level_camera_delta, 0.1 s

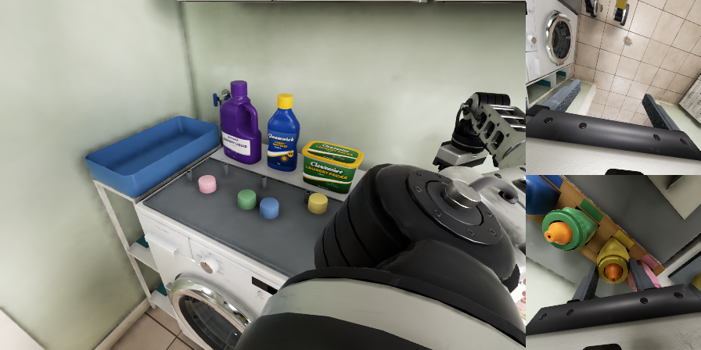R 460 392 512, 0 100 0, -92 0 -38, 54. L -365 62 -60, 0 100 0, -45 0 -89, 110. Base. Head -63 34. Camera 512, 0 56 83, 100 0 0

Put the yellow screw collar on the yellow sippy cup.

R500501501501526500510 L500500500
